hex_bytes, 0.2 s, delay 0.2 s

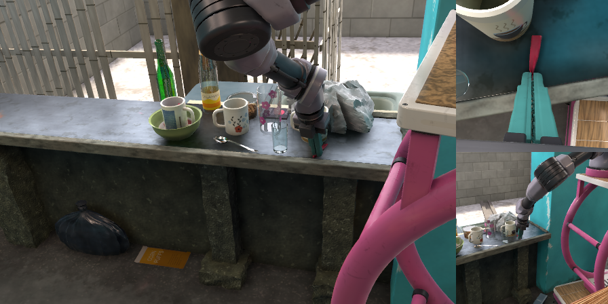R 180 637 1010, 18 94 30, 85 0 -52, 1. Camera 654, -5 52 85, 100 9 0

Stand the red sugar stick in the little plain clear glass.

7FD8067588097F9812FA8
